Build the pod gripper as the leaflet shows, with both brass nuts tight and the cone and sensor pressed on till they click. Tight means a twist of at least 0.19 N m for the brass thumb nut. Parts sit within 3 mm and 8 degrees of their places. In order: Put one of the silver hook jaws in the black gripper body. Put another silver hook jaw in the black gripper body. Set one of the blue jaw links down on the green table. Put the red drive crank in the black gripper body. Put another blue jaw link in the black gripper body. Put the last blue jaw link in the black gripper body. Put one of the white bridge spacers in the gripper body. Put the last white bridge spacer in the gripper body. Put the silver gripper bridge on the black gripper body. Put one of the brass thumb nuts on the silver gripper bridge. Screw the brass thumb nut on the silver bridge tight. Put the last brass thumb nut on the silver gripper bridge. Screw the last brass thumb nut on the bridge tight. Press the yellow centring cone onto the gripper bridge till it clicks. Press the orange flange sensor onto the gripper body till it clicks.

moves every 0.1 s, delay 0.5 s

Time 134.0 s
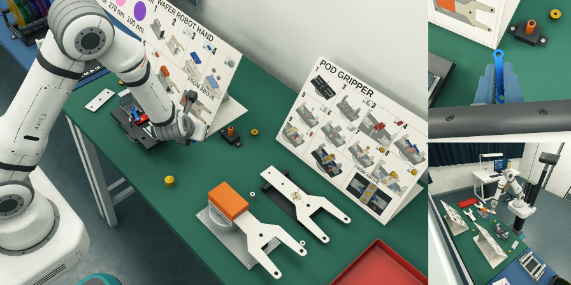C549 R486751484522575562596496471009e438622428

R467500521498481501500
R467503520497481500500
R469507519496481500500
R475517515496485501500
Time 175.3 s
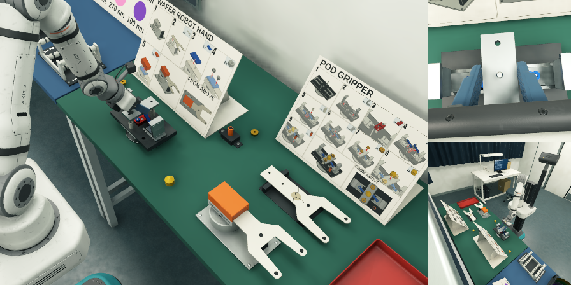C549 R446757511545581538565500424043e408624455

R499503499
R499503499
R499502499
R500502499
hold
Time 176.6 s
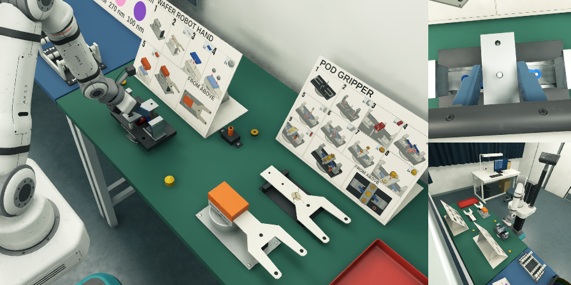C549 R446760511545581538565500424043e408626457

R500502500
hold
R500501499
R500502499
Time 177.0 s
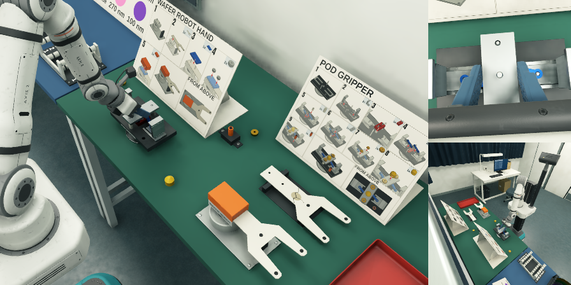C549 R446762511545581538565500424043e409627459

R500503500
R500502500
R500502500
R500502499
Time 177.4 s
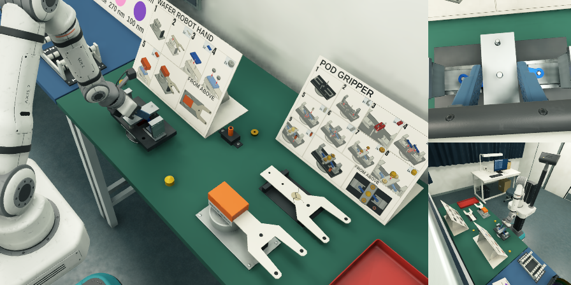C549 R446763511545581539565500424043e409628460

R499503500
hold
hold
R500502500
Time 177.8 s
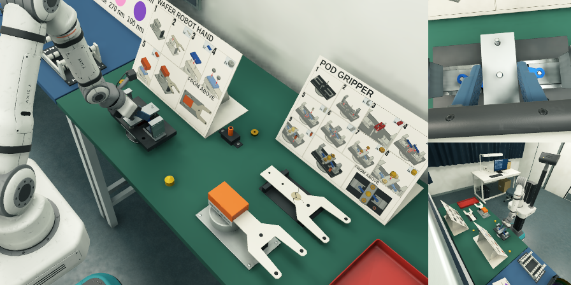C549 R446764511545581539565500424043e409629460

R500500500
hold
hold
hold
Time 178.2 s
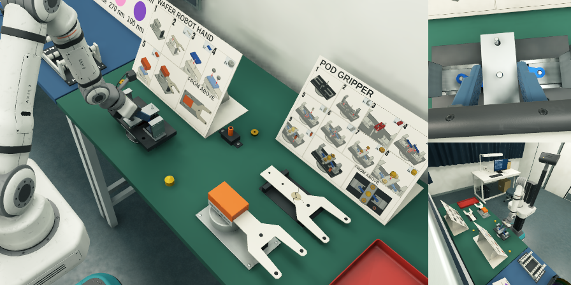C549 R446764511545581539565500424043e409629461

R500500500500500500510
R500500500500500500508
hold
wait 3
R500493500
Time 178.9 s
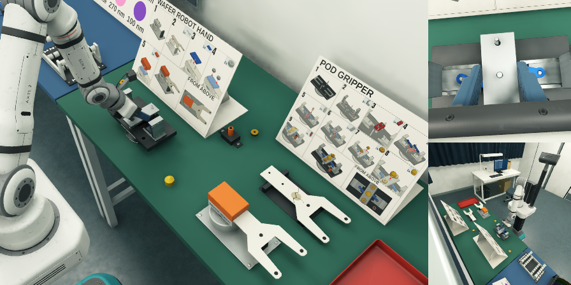C549 R446764511545581539565500424043e409629461

R499485501
R497477505501497502500
R494473511502494504495
R491476521501490507500
R487482529500486509500
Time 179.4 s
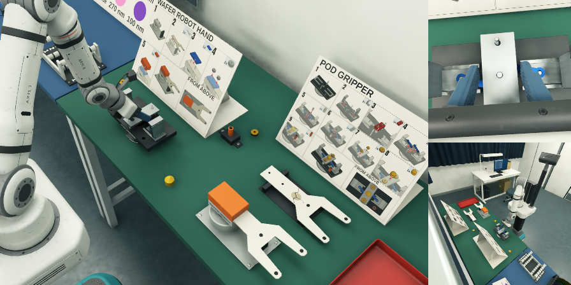C549 R446764511545581539565500424051e409628460

R485489532497483509500
R484493532495483508500
R484496533495483507500
R484498533495483507500
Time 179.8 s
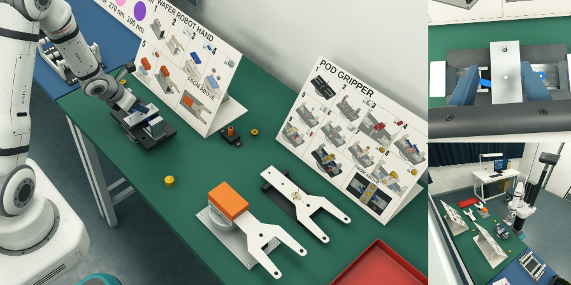C549 R444754514539582542570504428048e407622452

R484500533494482506500
R484501532494482505500
R485504530493483503500
R486506529492483502500
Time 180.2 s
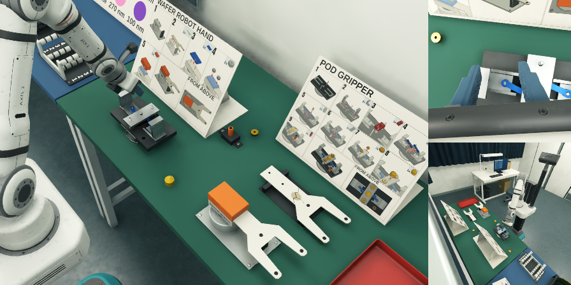C549 R438750527518587545584510447046e408622453

R487509529491483501500
R487511529491484499500
R488513528490485497500
R489516527489485496500
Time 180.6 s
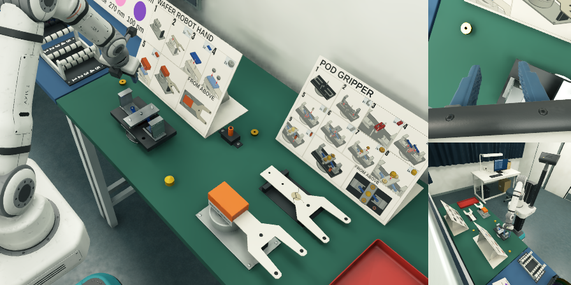C549 R431751541500592539594513469046e409629461

R490522526489486495500
R491527524489487495500
R493529518491490495500
R496528511493493496500
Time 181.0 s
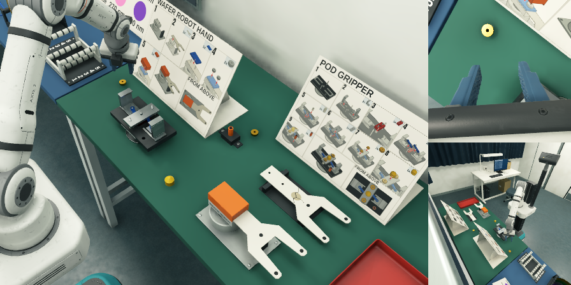C549 R425755553493597525599509491046e408640472

R498523505495496497500
R499516502
R499508501
R500502500500500500500
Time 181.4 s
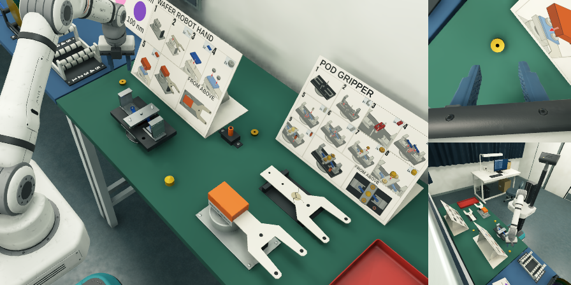C549 R421765564497600507599503510046e406658485

hold
hold
R500504499
R500509497
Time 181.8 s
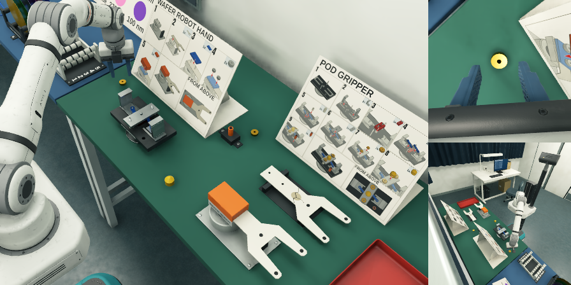C549 R420774566500600500599500515046e405666489

R500515497
R500517498
R500514500
R500510500
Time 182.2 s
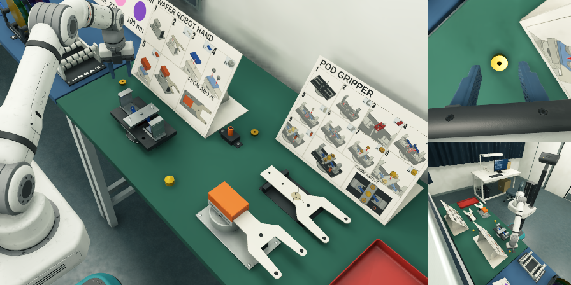C549 R420774566500600500599500515046e405667489

R500506499
R500504500
R500501500
hold
